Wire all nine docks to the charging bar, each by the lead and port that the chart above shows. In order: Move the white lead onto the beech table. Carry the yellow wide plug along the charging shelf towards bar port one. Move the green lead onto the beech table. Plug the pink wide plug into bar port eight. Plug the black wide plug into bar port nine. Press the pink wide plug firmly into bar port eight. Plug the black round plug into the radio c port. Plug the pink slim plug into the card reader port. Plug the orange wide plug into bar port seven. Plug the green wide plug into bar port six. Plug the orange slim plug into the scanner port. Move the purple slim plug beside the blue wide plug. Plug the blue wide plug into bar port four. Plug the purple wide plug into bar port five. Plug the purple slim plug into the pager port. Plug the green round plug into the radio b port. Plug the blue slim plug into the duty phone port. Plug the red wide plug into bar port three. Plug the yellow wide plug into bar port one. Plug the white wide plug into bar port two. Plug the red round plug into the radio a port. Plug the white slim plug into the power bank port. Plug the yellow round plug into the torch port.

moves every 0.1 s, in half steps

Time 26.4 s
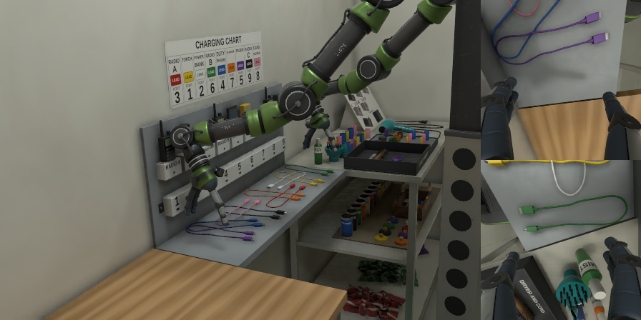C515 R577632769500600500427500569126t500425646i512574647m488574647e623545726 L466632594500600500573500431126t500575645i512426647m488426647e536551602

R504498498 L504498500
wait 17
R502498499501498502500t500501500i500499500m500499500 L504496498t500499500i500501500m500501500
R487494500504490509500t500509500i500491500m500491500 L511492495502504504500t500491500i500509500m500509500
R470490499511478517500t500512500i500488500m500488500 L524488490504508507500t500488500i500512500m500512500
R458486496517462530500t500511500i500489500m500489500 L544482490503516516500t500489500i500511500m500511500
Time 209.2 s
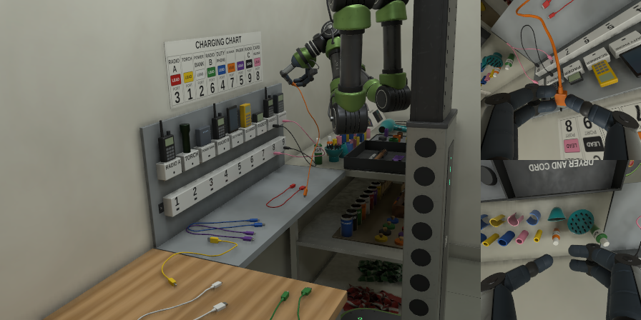C515 R608601808480597510452499413021t500481629i512519631m488519631e635572708 L544552710467584544408481467011t500514628i512485630m488487631e579572630

L568390572456586515500t500495498i500506497m500505498
L576400578465592509500t500496498i500505497m500504498
L586440580474586501500
L591488575478572492500t500494498i500506497
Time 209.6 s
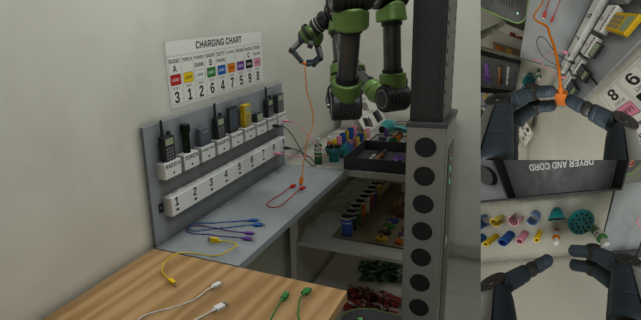C515 R608601809480597510452499413021t500481629i512519631m488519631e635572708 L558538724484591537405475521011t500514629i512485630m488487631e581566655

L582554552480542484500t500494497i500507496m500505497
L563606528481514475500t500493497
L545642509483488475500
L533656503483472477500
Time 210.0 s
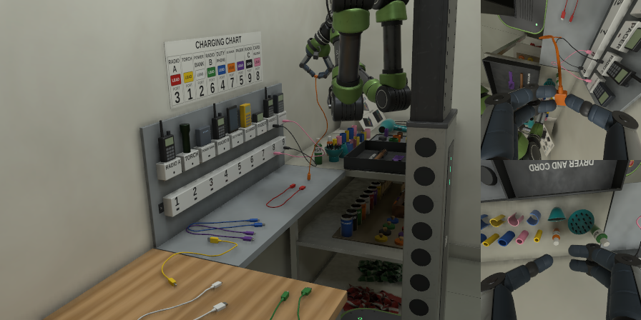C515 R608601808480597510452499413021t500481629i512519631m488519631e635572708 L569555730498596527405490530011t500514629i512485630m488487631e582567654

L527658503486460482500
L519658504489452486500
L508658500494446489500
L493656495498440488500
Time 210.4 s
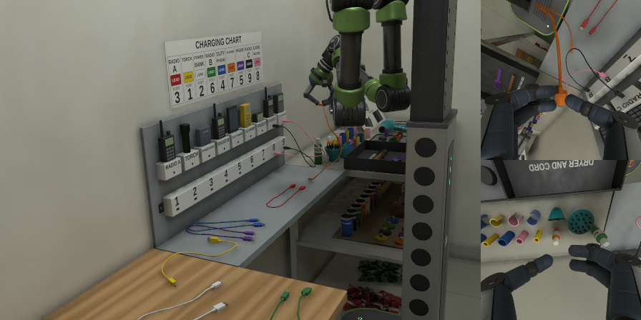C515 R608601808480597510452499413021t500481629i512519631m488519631e635572708 L572582731500598521400499503011t500514629i512485630m488487631e581570645

L472652485503432487500
L450646478507426486500
L428634470509420486500
L411624465510418488500
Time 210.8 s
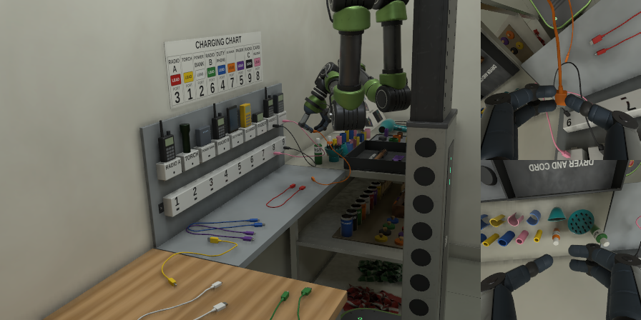C515 R608601808480597510452499413021t500481629i512519631m488519631e635572708 L563607728498597524409508460011t500514629i512485630m488487631e579571638

L397610466512422489500
L385600469513428493500
L377586477513438495500
L375576487512448500500
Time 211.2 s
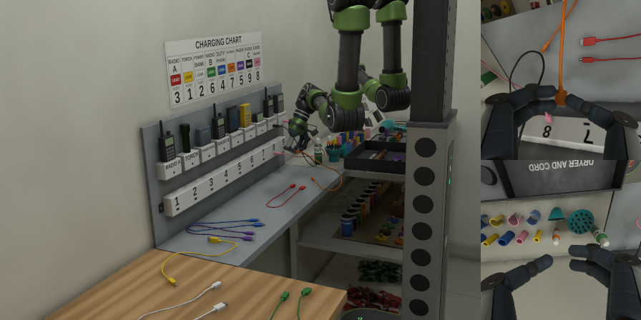C515 R608601808480597510452499413021t500481629i512519631m488519631e635572708 L543625723492595529433516427011t500514629i512485630m488487631e576572635

L385558499509462502500
L402544508505474505500
L427528513503484504500
L450516513501492504500
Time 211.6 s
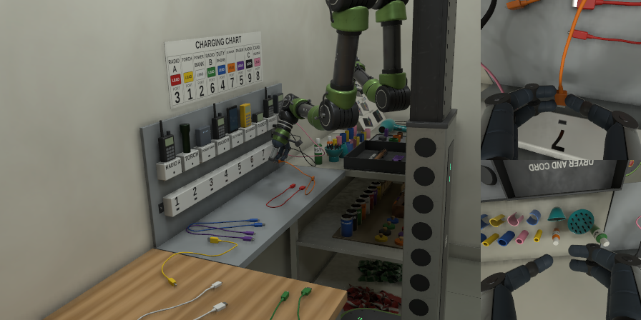C515 R608601808480597510452499413021t500481629i512519631m488519631e635572708 L528632725486594530445518419011t500514629i512485630m488487631e572570641

L473506508
L488502502500498502500t500495498i500506497
Lt500496498i500505497m500504498
L502498498
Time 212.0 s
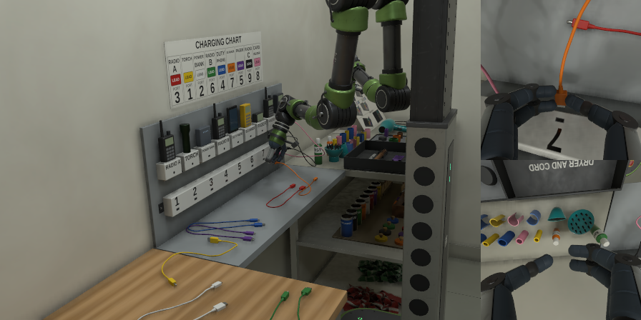C515 R608601808480597510452499413021t500481629i512519631m488519631e635572708 L524633726485594530446517417011t500514629i512485630m488487631e571570643

hold
hold
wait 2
L492492502497504505500
L483484508494506509500
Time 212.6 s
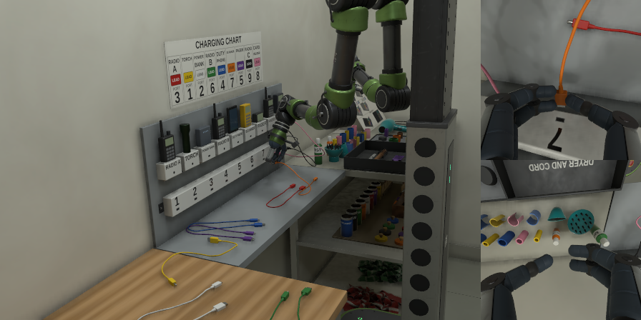C515 R608601808480597510452499413021t500481629i512519631m488519631e635572708 L524633726484594529446517418011t500515629i512485630m488487631e571570643

L478480511492506510500
L480482510494506509500
L485490505
L489496504500502502500
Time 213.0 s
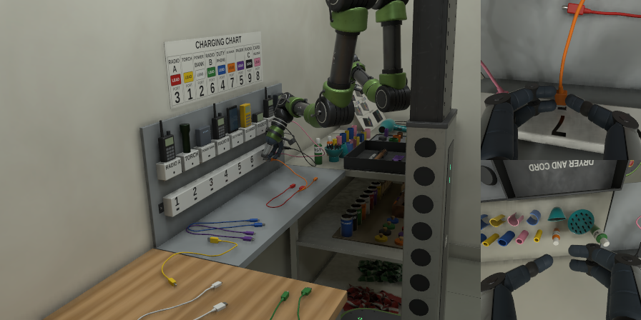C515 R608601808480597510452499413021t500481629i512519631m488519631e635572708 L520630728480595526442510419011t500515629i512485630m488487631e570569646

L493500504
hold
L496502501
L496502499502500500500t500495498i500506497
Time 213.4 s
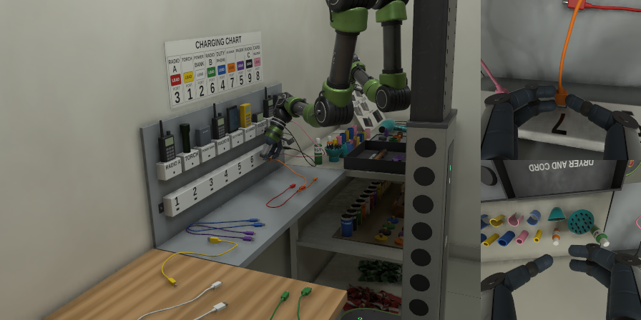C515 R609601808480597510452499413021t500481629i512519631m488519631e635572708 L519630729481594527442511419011t500514629i512485630m488487631e570569647

L494500499507500496500t500494497
L494498501511500494500i500507497m500505498
L494498501500500500500t500493496i500507496
L495498503488500509500t500494497m500505497
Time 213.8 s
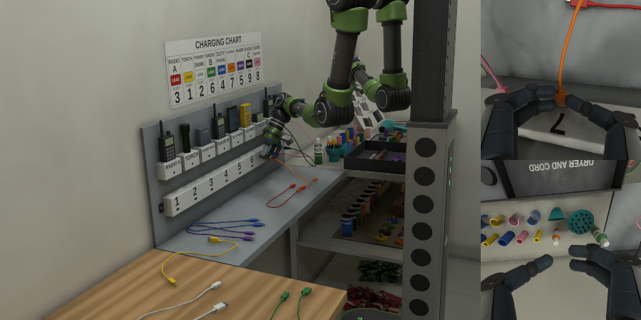C515 R609601808480597510452499413021t500481629i512519631m488519631e635572708 L519631729483594530442515420011t500514628i512485630m488487631e569569646

L495498503489500508500
L495498503498500502500
L494498501505500497500
hold
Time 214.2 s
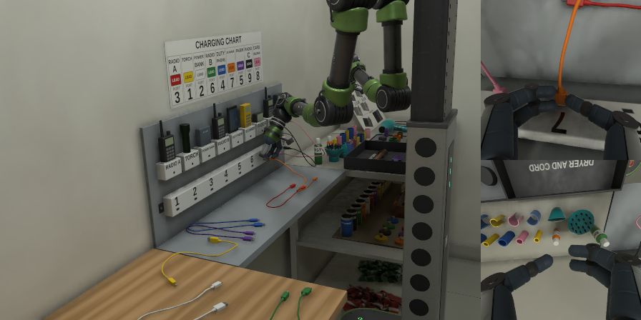C515 R609601808480597510452499413021t500481629i512519631m488519631e635572708 L519630729480594526442510419011t500514628i512485629m488487631e569568648

hold
hold
hold
hold
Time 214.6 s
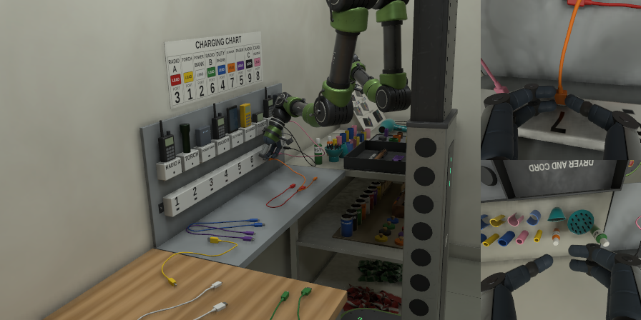C515 R609601808480597510452499413021t500481629i512519631m488519631e635572708 L519630729481594527442511419011t500514628i512485629m488487631e569569647

hold
L494498501498500502500t500492496i500509496m500507496
L493498504496500503500t500486492i500513494m500511494
L491500504t500484489i500515492m500514492
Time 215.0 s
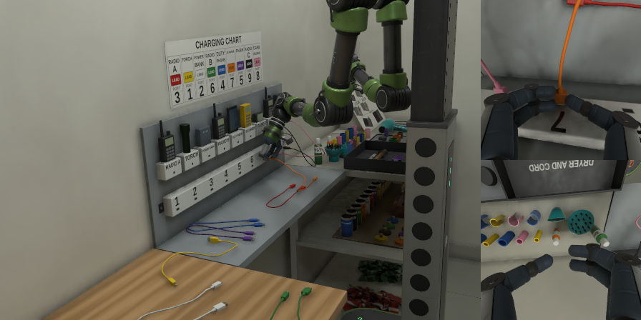C515 R609601808480597510452499413021t500481629i512519631m488519631e635572708 L518630729480594526442510419010t500513628i512485629m488487631e569568648

L487500507
L483500508t500485490i500516491
L482498510t500486492m500514491
L480498510
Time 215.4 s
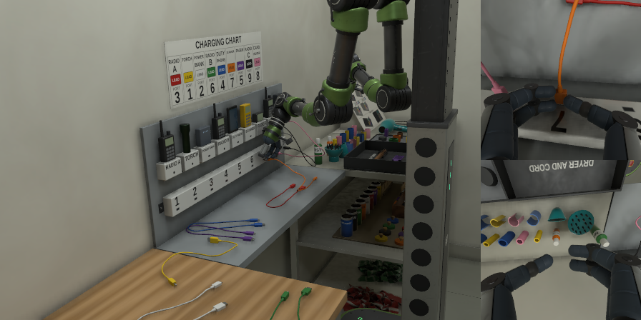C515 R609601808480597510452499413021t500481629i512519631m488519631e635572708 L518630729480595525442509419009t500512626i512485629m488487631e569568649

L480500510t500485490i500515493
hold
hold
hold
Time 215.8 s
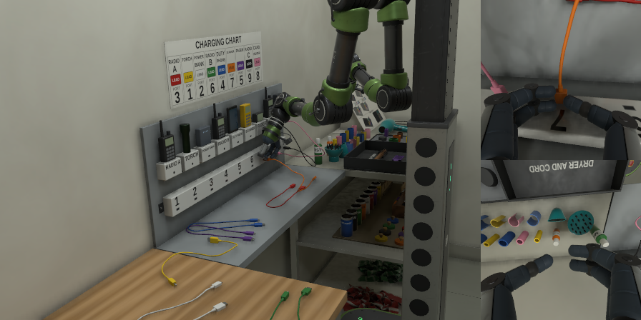C515 R609601808480597511452499413021t500481629i512519631m488519631e635572708 L517630729480595525441509420009t500512626i512485630m488487630e568568649

hold
hold
hold
L482498510
L478498513
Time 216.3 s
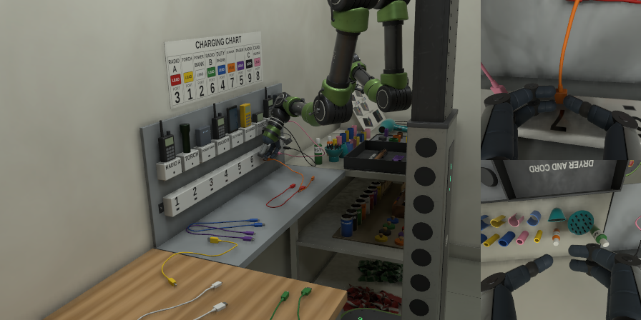C515 R609601808480597511452499413021t500481629i512519631m488519631e635572708 L517630729480595525441509420009t500512626i512485630m488487630e568568649

hold
L476498513
hold
hold
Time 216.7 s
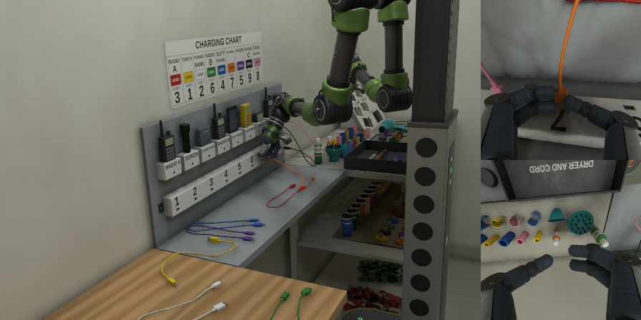C515 R609601808480597511452499413021t500481629i512519631m488519631e635572708 L517630729480595525441509420009t500512626i512485630m488487630e568568650

L486498509
L495498503
L498498500
L502498498
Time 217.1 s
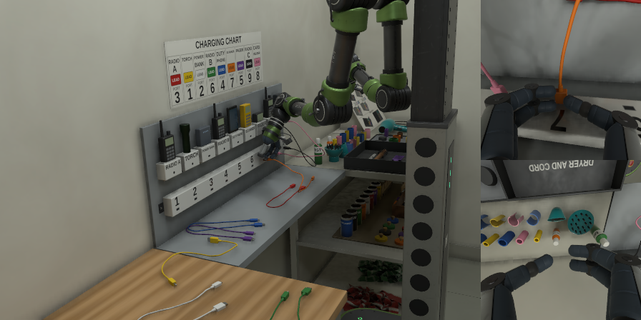C515 R608601808480597510452499412021t500481629i512519631m488519631e635572708 L517630729480595525441509420009t500512626i512485630m488487630e569568649

hold
L502498500
hold
hold
hold
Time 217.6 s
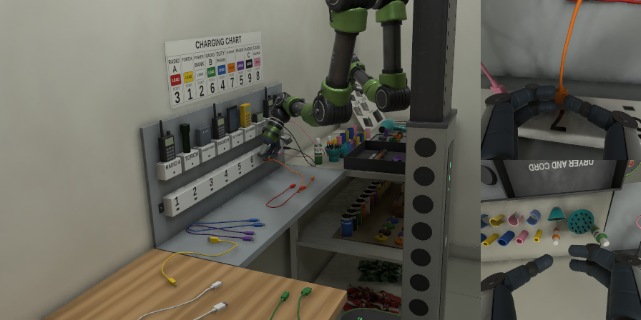C515 R608601808480597510452499412021t500481629i512519631m488519631e635572708 L517630729480595525442509419009t500512626i512485630m488487630e569568649

L504498497
hold
L505500497
hold
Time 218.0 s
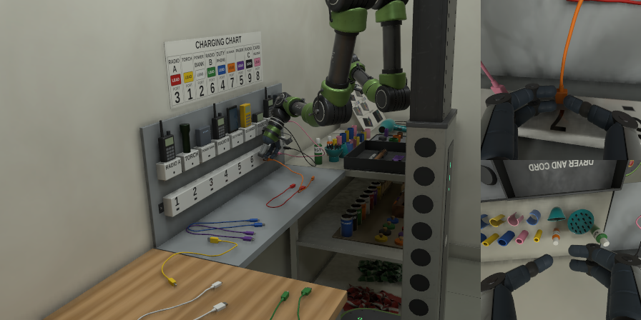C515 R608601808480597510452499412021t500481629i512519631m488519631e635572708 L517630729480594526442509419008t500512626i512486630m488487630e569568648

hold
L502500498t500492495i500507496m500507496
Lt500499500i500501500m500501500
Lt500502500i500499500m500498500
Lt500503500i500497500m500497500
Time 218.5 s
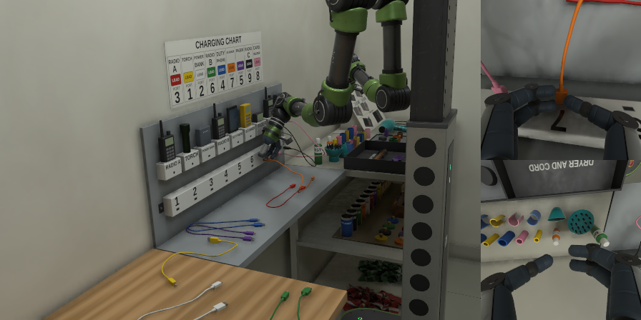C515 R609601808480597510452499413021t500481629i512519631m488519631e635572708 L518630729480595526442509419009t500513627i512485631m488487630e569568648

Lt500503500m500496500
L503502495
Lt500502500
L505502495
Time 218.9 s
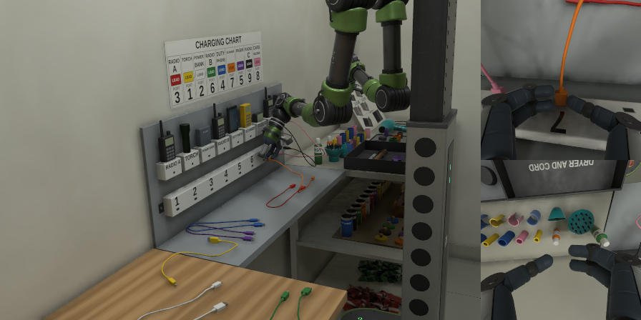C515 R608601808480597510452499413021t500481629i512519631m488519631e635572708 L518631729480595526442509419015t500516626i512483630m488484631e569568648

Lt500501500
hold
hold
Lt500500503i500504500m500504500
Lt500499503i500505500m500505500
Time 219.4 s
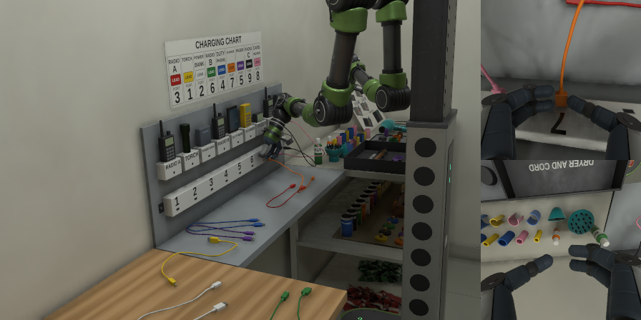C515 R608601808480597510452499413021t500481629i512519631m488519631e635572708 L518631729480595526442509419016t500517627i512483630m488484631e569568648

Lt500498502m500505500
Lt500502501i500505500m500505500
Lt500497499i500502499m500502499
Lt500490494i500507496m500507496
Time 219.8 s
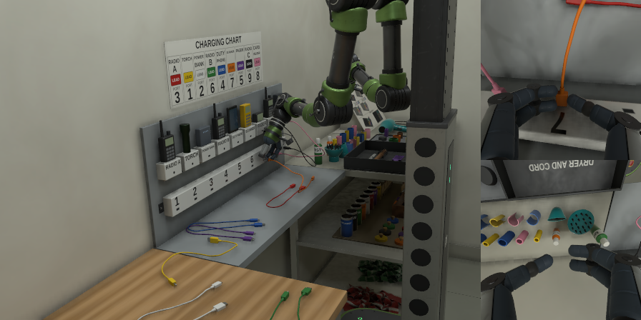C515 R608601808480597510452499413021t500481629i512519631m488519631e635572708 L518631729480595526442509419012t500517629i512487631m488488631e569568648

Lt500482488i500511493m500512492
Lt500482487i500513491m500513491
Lt500487492i500512493m500512493
Lt500490496i500511494m500511494
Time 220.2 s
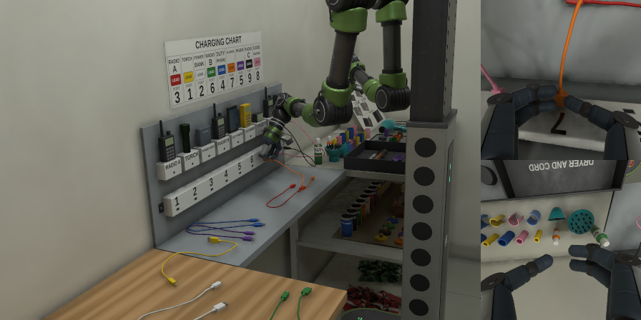C515 R608601808480597510452499413021t500481629i512519631m488519631e635572708 L518631729480595526442509419008t500512626i512487631m488488631e569568648

Lt500491496i500512493m500512493
Lt500491496
hold
L500500498
L496500499
L492500502
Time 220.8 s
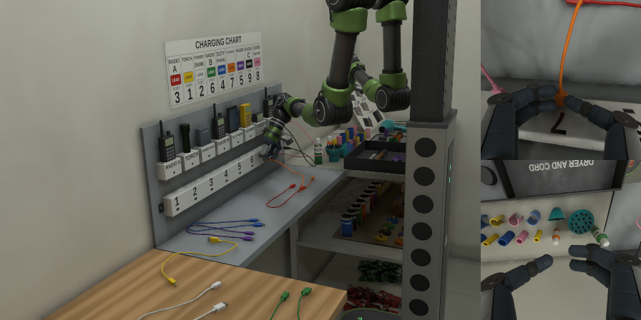C515 R608601808480597510452499413021t500481629i512519631m488519631e635572708 L518631729480595526442509419009t500513627i512486631m488487631e569568648

L489500504t500490495i500514491m500513492
L485500505t500488494i500515490m500515491
L485500507t500487493i500516489m500516490
L485500505
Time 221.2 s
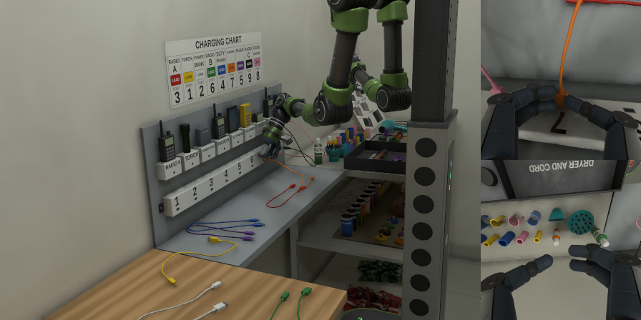C515 R609601808480597510452499413021t500481629i512519631m488519631e635572708 L518631729480595525442509419008t500512627i512486631m488488631e569568649

hold
L487500505
hold
hold
L496500501t500493497i500509495m500509495
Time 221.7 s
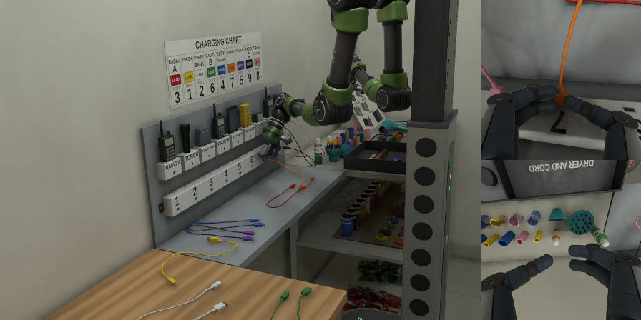C515 R609601808480597510452499413021t500481629i512519631m488519631e635572708 L518631729480595525441509419008t500512626i512487631m488488631e569568649

L504498497t500499500i500501500m500501500
L503498495t500502500i500499500m500499500
Lt500503500i500497500m500497500
L504498497t500503500i500496500m500496500
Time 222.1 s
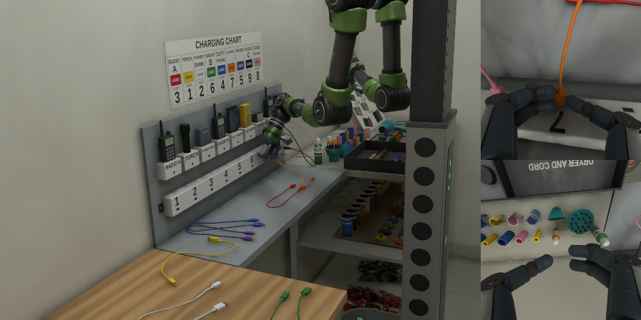C515 R608601808480597510452499412021t500481629i512519631m488519631e635572708 L518631729480595526442509419013t500515627i512484631m488486631e569568648

L505496497503500504500
L509492494504500507500t500502500
L510486490506500509500t500501500m500498500
L513478485507500513500t500501501i500499499m500498499
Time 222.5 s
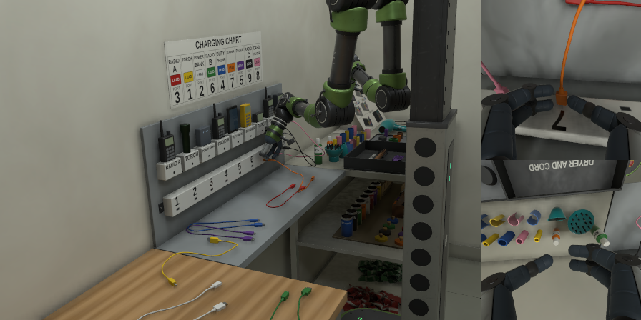C515 R608601808480597510452499413021t500481629i512519631m488519631e635572708 L519629728476593528441509420018t500517627i512482631m488483631e570569646

L519470482510500516500t500502501
L524470479510500520500t500502502
L527472480512500520500
L519480486
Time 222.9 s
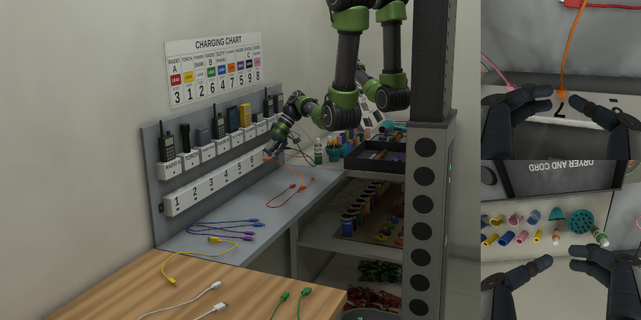C515 R608601808480597510452499413021t500481629i512519631m488519631e635572708 L523624725466588533440507420021t500519629i512481630m488481630e574571639

L511490492
hold
hold
hold
